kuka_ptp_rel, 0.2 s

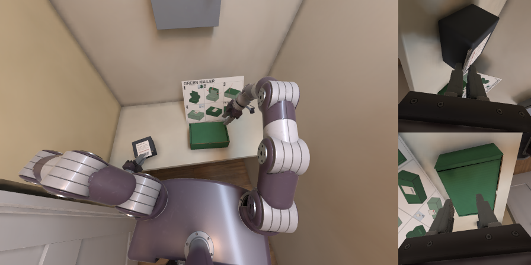R joints -1 45 15 74 -151 -51 62, 537 -98 1036, -4 37 -93, -99 -16 -3, 43. L joints 82 45 55 100 -78 -67 -96, 289 366 936, 90 -9 -43, 44 25 86, 13. Torso joints 827. Base. Camera 12 9 1689, 54 5 -84, 10 -100 0

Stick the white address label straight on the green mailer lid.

R: PTP_REL {A1 -0.10, A2 0.19, A3 -0.15, A4 -0.24, A5 -0.19, A6 -0.20, A7 0.33}
R: GRIP(17.2)
L: PTP_REL {A1 -0.17, A2 0.09, A3 -0.09, A4 -0.13, A5 0.08, A6 0.03, A7 0.23}
L: GRIP(0.0)
